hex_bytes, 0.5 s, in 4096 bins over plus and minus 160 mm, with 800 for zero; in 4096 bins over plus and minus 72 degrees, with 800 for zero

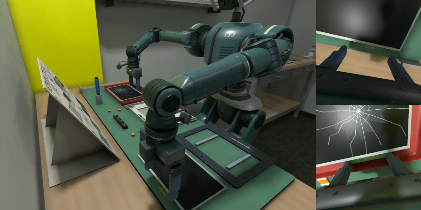R -134 358 1055, 2 100 1, -54 0 84, 79. L 11 337 323, 0 100 0, 54 0 -84, 96. Base. Camera 392, 1 41 91, 100 -2 0

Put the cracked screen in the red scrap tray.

8037FF84F7FF7FC8005E780080080080080080021B800800800
